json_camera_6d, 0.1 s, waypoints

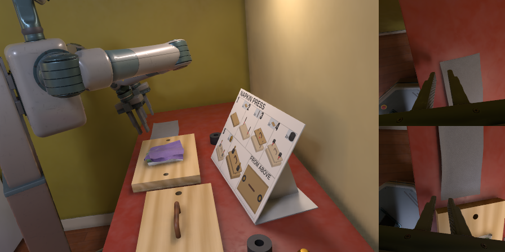R -216 21 1393, 38 86 34, 91 -29 -30, 28. L -222 -65 1615, 38 86 35, 93 -36 -11, 28. Base. Camera 565, -14 -92 -36
{"right": {"position": [-0.216, 0.021, 1.393], "rotation": [0.160, -0.427, 0.890, 0.909, -0.287, -0.301], "gripper": 0.028}, "left": {"position": [-0.222, -0.065, 1.615], "rotation": [-0.031, -0.366, 0.930, 0.926, -0.362, -0.111], "gripper": 0.028}, "base": [0.000, 0.000, 0.000]}

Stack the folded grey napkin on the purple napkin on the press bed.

{"right": {"position": [-0.216, 0.019, 1.392], "rotation": [0.161, -0.426, 0.890, 0.909, -0.288, -0.302], "gripper": 0.031}, "left": {"position": [-0.222, -0.067, 1.614], "rotation": [-0.032, -0.366, 0.930, 0.926, -0.361, -0.110], "gripper": 0.028}, "base": [0.000, 0.000, 0.000]}
